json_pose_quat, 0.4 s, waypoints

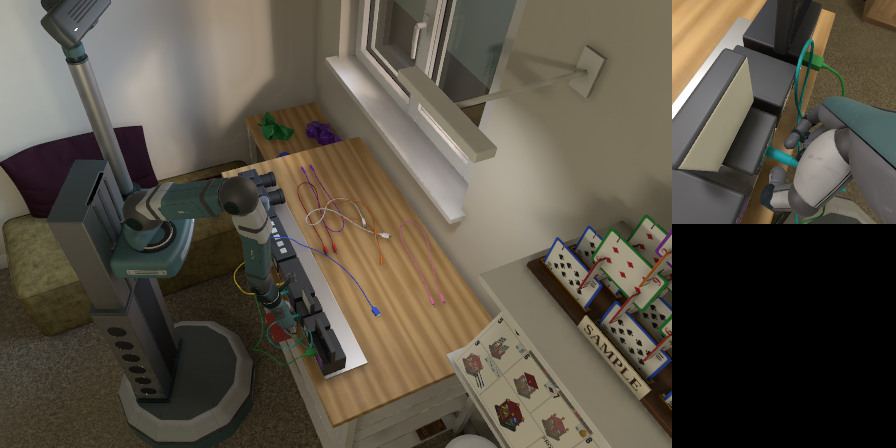R 473 -85 827, 24 51 -83, 27 -85 -45, 15, tips 17 26 106, 17 69 107, 6 43 69. Base. Camera 547 -1015 2351, 3 66 -75, 100 -1 4
{"arm": {"position": [0.473, -0.085, 0.827], "rotation": [0.251, -0.950, -0.102, -0.154], "gripper": 0.015, "thumb": [0.017, 0.026, 0.106], "index": [0.017, 0.069, 0.107], "middle": [0.006, 0.043, 0.069]}, "base": [0.000, 0.000, 0.000]}

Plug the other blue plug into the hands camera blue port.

{"arm": {"position": [0.473, -0.091, 0.839], "rotation": [0.248, -0.951, -0.099, -0.158], "gripper": 0.014, "index": [0.017, 0.068, 0.107], "middle": [0.006, 0.044, 0.074]}}
